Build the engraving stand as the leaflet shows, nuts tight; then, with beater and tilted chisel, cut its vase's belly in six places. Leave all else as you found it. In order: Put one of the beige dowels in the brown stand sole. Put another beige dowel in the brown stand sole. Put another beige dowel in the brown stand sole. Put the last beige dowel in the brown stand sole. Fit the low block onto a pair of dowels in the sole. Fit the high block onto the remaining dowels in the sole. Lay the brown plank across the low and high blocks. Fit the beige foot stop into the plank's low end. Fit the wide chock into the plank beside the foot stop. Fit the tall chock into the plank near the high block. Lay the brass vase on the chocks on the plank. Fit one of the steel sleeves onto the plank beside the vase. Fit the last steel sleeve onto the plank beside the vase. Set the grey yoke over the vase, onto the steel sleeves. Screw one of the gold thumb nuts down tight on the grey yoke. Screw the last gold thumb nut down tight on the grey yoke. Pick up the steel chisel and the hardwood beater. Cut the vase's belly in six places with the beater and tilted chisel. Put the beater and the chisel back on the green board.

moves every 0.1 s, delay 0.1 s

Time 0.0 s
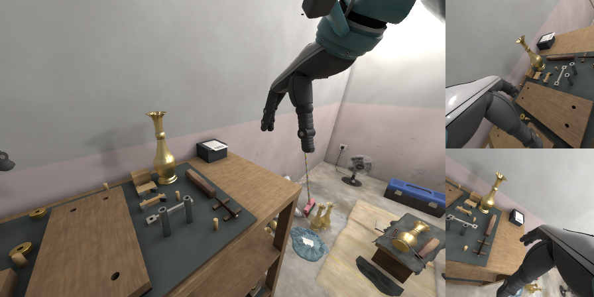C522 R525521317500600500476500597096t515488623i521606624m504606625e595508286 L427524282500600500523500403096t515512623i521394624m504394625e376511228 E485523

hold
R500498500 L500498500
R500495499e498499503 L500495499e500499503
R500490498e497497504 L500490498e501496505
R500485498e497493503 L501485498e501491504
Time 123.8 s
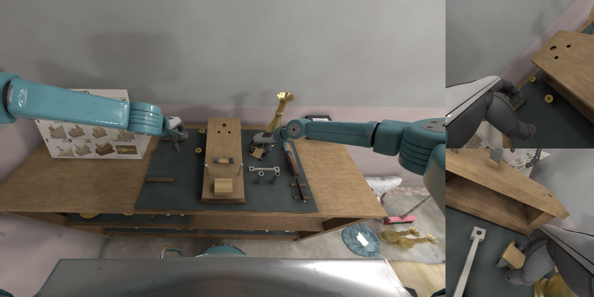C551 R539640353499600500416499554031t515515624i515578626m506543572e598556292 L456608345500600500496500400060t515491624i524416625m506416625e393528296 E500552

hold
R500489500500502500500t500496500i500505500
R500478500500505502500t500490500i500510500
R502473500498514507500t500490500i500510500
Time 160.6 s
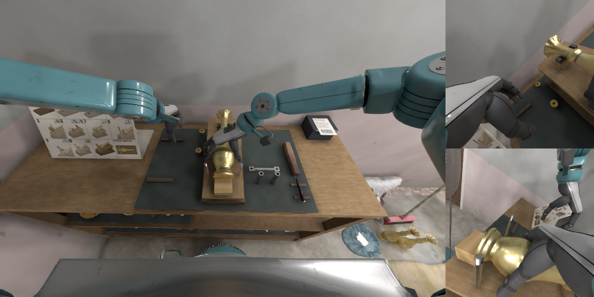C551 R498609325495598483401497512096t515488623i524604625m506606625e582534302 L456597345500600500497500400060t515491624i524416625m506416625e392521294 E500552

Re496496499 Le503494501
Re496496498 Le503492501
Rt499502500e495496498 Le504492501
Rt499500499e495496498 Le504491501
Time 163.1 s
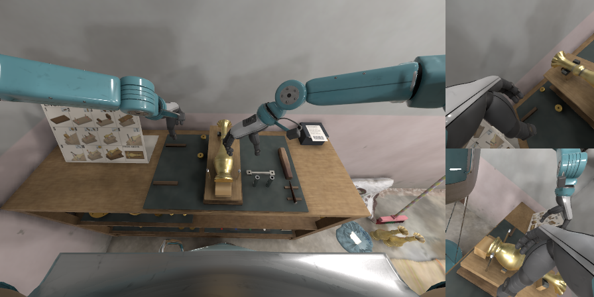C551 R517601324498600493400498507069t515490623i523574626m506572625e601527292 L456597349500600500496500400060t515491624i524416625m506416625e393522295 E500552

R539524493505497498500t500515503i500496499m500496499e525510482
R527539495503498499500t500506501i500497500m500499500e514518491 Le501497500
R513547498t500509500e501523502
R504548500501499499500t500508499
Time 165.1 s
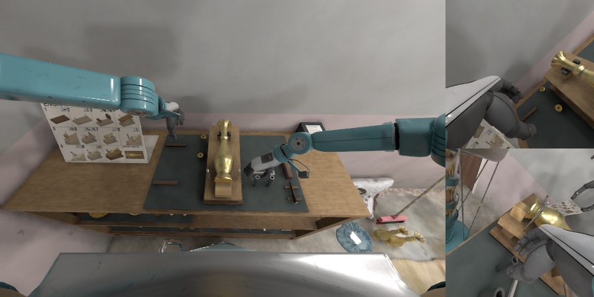C551 R532639321500600500400500504032t515523624i524570625m506570625e603549290 L456597349500600500496500400060t515491624i524416625m506416625e393521295 E500552

Re500502500
hold
L500499500
Rt500503500i500498500m500498500
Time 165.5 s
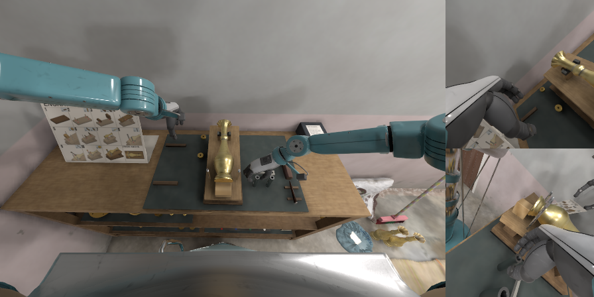C551 R532641321500600500400500504032t515523624i524570625m506570625e603550291 L456597349500600500496500400060t515491624i524416625m506416625e393521295 E500552

Rt500505500i500496500m500496500
Rm500496500
Rt500504500i500496500m500496500
Rt500504500i500496500m500496500
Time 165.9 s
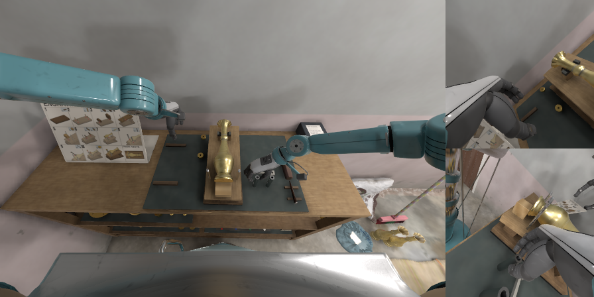C551 R532641321500600500400500504025t515527624i524567625m506566625e603550291 L456597349500600500496500400060t515491624i524416625m506416625e393521295 E500552

Ri500496500m500496500
Rt500504500i500496500m500496500
Rt500504500i500496500m500496500
Rt500504500i500496500m500496500
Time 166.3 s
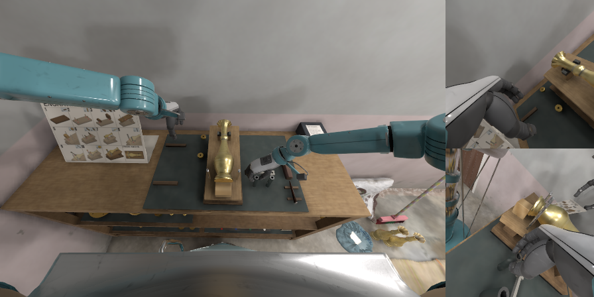C551 R532641321500600500400500504015t515531624i524562625m506561625e603550291 L456597349500600500496500400060t515491624i524416625m506416625e393521295 E500552

Rt500502500i500496500m500496500
Rt500499500i500501500m500495500
Rm500495500
Rt500503500i499498500m500500499
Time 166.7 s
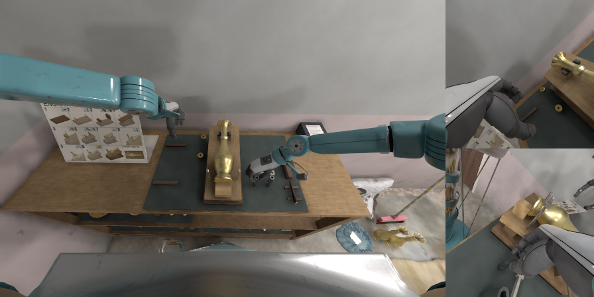C551 R532641321500600500400500504012t515531625i524560625m506556625e603550291 L456597349500600500496500400060t515491624i524416625m506416625e393521295 E500552

Rt501507498i499495499m500500499
Rt501511497i499493498m500499498
Rt501508497i499495498m500498499
Rt501504499i499496499m500499500
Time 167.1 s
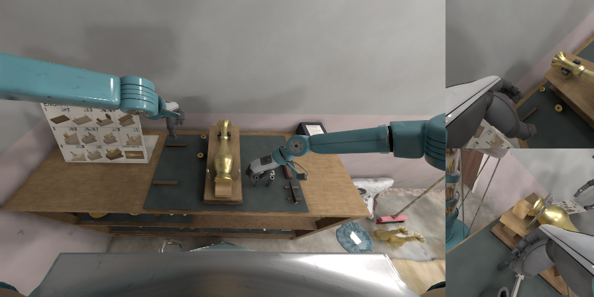C551 R532641321500600500400500504009t515534624i524560626m506555624e603550291 L456597349500600500496500400060t515491624i524416625m506416625e393521295 E500552

Rm500501501
Rt502504499
Rt502506499i499494499m500499500
Rm500499500
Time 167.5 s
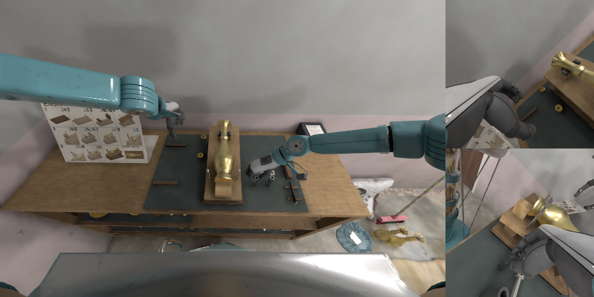C551 R532641321500600500400500504009t514534624i524560626m506555624e603550291 L456597349500600500496500400060t515491624i524416625m506416625e394521295 E500552

R500498500t501503499i500496498m500501500
R499489500t501504499m500501500
R498477500
R495464499500499500500i499496499
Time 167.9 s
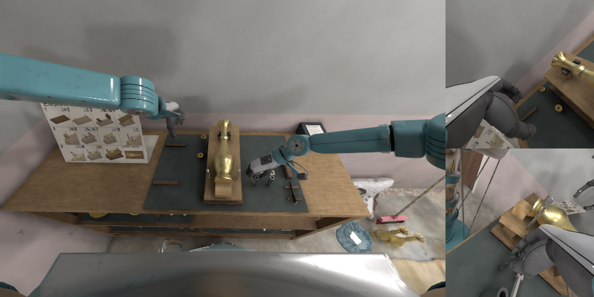C551 R532638321500600500400500504009t515533624i524560625m506555624e604547290 L456597349500600500496500400060t515491624i524416625m506416625e393521295 E500552

R492454498500498500500e505469498
R489448497500498500500t502505499m500499500e503465498
R487446497501498500500t502506499i499495499e502466497
R486446497501498500500t502507498i499494498m500499499e500469497
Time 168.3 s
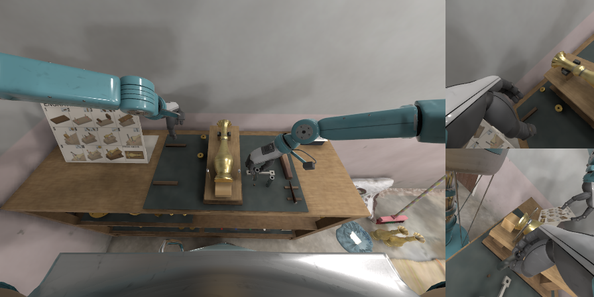C551 R528619320500600501400500501009t515534624i524560626m506555624e605533290 L456597349500600500496500400060t515491624i524416625m506416625e394521295 E500552

R485446496500498500500t501508498m500499499e497469497
R482448496501497501500i498493497m500498499e495472498
R476452495501496501500t502508498i498493498e490474501
R465463492502495501500
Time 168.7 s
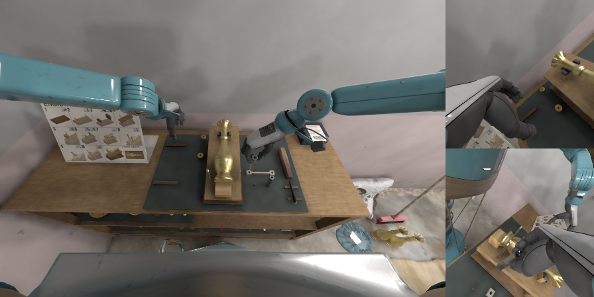C551 R521596319499600503400499498007t514534624i524560625m506554624e603521289 L456597349500600499496499400060t515491624i524416625m506416625e394521295 E500552

R454477489503493500500
R448489488504492501500
R446497488504492501500e455489520
R449501489504493501500e453490517
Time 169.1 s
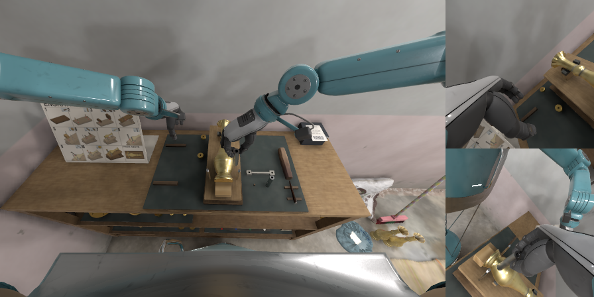C551 R501588315498600507401499487007t515535624i524560626m506553624e587515297 L456597349500600500496500400060t515491624i524416625m506416625e394521295 E500552

R454502490503493501500e458493513
R468508494502495501500
R484514499
R495511501501499501500
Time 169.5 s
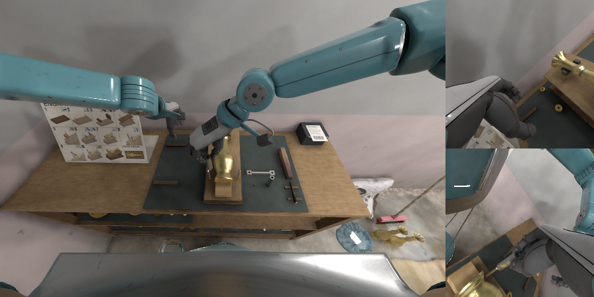C551 R485589312497599511402500479007t515535624i524560626m506553624e574513301 L456597349500600500496500400060t515491624i524416625m506416625e394521295 E500552

hold
R500500500
hold
hold
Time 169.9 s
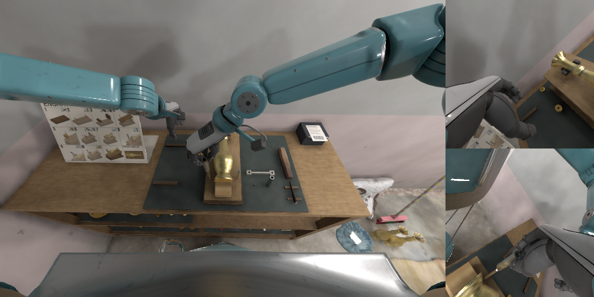C551 R484592312496599511402499478007t515535624i524560626m506553624e572515302 L456597349500600500496500400060t515491624i524416625m506416625e393521295 E500552

hold
R501500500501500501500
R501501500502500502500
R501502501502500501500
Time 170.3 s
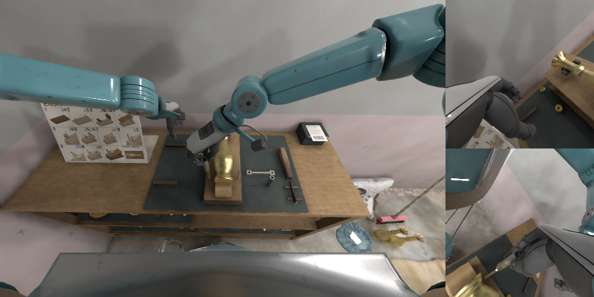C551 R484592312495599512402498478007t515535624i524560626m506553624e573515302 L456597349500600500496500400060t515491624i524416625m506416625e394521295 E500552

R500502501
R500504501
R500507501
R500515503
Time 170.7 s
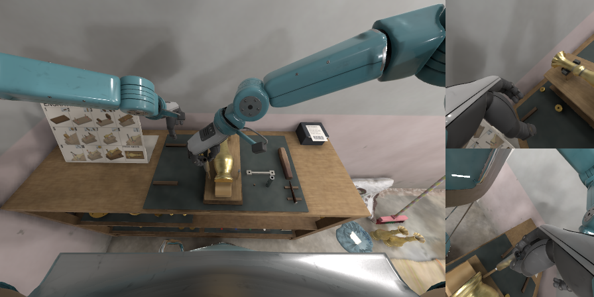C551 R484594313495599514402498478007t515535624i524560626m506553624e573515302 L456597349500600500496500400060t515491624i524416625m506416625e394521295 E500552

R500522504
R500525504
R500525504e493514505
R500526505e492515505
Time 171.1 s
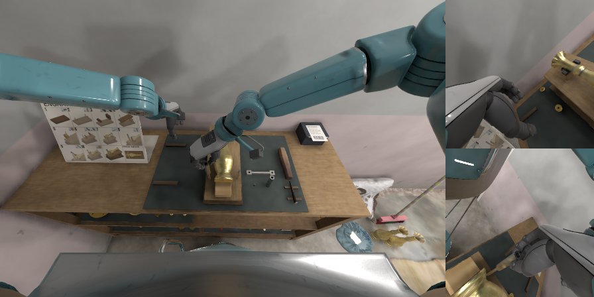C551 R484603314495599513402498478007t515535624i524560626m506553624e571522304 L456597349500600500496500400060t515491624i524416625m506416625e394521295 E500552

R500526505i499492497e494517505
R501526504e495518504
R501524504e496515503
R500519504
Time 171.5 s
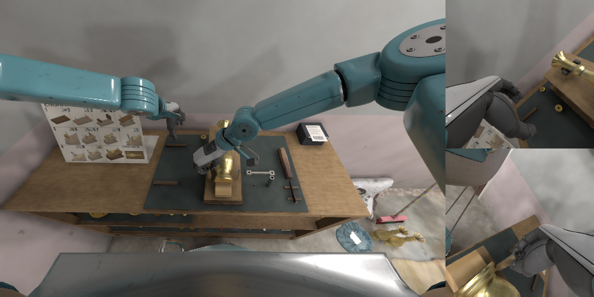C551 R484613316495599513402498478007t515535624i524560626m506553624e569528306 L456597349500600500496500400060t515491624i524416625m506416625e394521296 E500552

R500512502
R500506501
hold
hold
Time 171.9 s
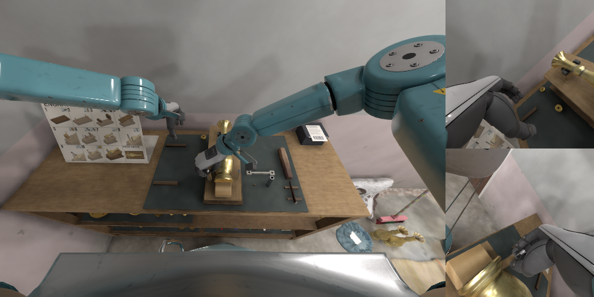C551 R484619317495599514402498478007t515535624i525560625m506553624e568532307 L456597349500600500496500400060t515491624i524416625m506416625e394521295 E500552

hold
Rt501504499i499496499
Rt500501500i500499500
Rt500499500i500501500m500501500
Rt500498500i500502500m500502500
Rt500498500i500502500m500503500
Rt500497500i500503500m500504500
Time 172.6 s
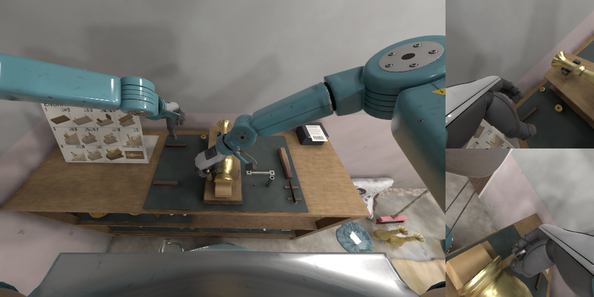C551 R484619317495599514402498478011t515533625i525562626m506554623e568532307 L456597349500600500496500400060t515491624i524416625m506416625e394521295 E500552

Rt500493500i500507500m500511501
Ri499505500m500511502
Rt501496500
Rm500504501
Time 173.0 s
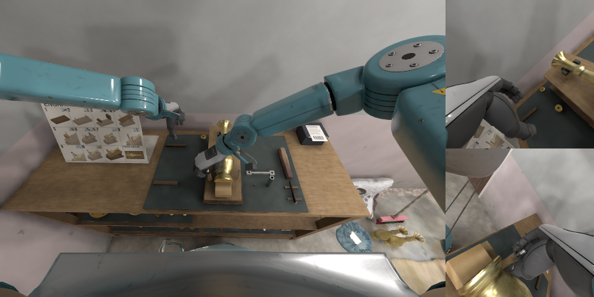C551 R484619317495599514402498478025t514526625i524568626m506565625e568532307 L456597349500600500496500400060t515491624i524416625m506416625e394521295 E500552

hold
hold
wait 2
R500489499 Lt500494500i500506500m500505500
R500477497 Lt500488500i500511500m500511500
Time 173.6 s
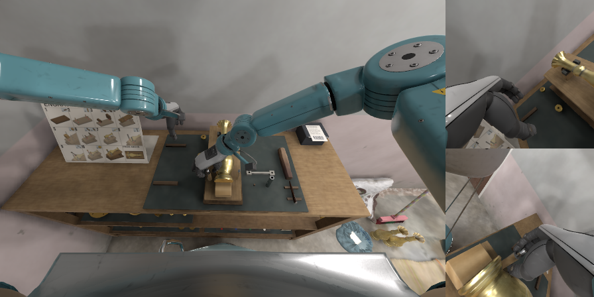C551 R484619317495599514402498478027t515526625i524568626m506568625e568531307 L456597349500600500496500400060t515491624i524416625m506416625e394521295 E500552

R500464497 Lt500488500i500512500m500512500
R500456497e509472493 Lt500496500i500502500m500502500
R501449499500501500500 Lt501484497i499508499m500507498
R504448502499503500500 Lt500498500i500503500m500503500
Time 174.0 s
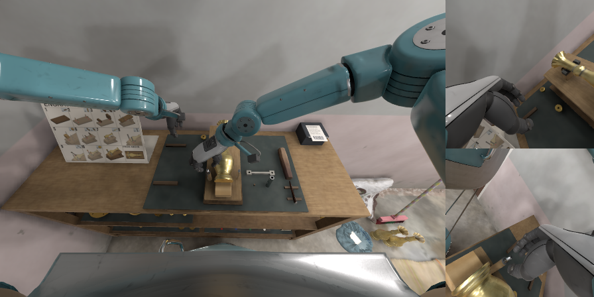C551 R484603316495599514402498478027t515526625i524568626m506568625e572519304 L456597349500600500496500400039t515480624i524426625m506426625e393521295 E500552

R514452508498510500500 Lt500499500i500502500m500502500
R526461515498518501500e524467480 Lt501487497i499508498m500508498
R536475521497525501500 Lt500502500i500500501m500500501
R542488524497530501500 Lt500504501i500499501m500499501
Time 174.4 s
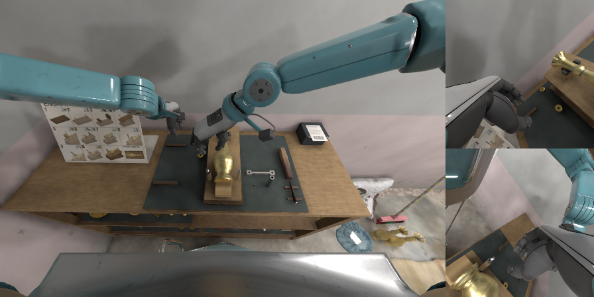C551 R492584320496599513400497497027t515526625i524568626m506568625e582507296 L456597349500600500496500400021t516469623i523433624m506433624e393521295 E500552

R544497525496532501500e519477478
R544499526496532501500e519485481
R545500526496532501500e521492483
R545500526497532501500e523501486
